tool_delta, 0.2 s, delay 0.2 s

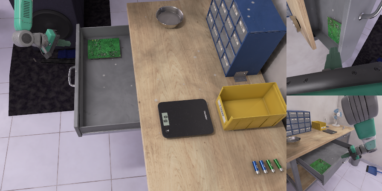R -353 1005 904, 69 59 42, -50 81 -31, 0. Base. Camera 1901, 2 86 52, 100 -3 0

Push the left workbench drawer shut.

R496545515504527520500
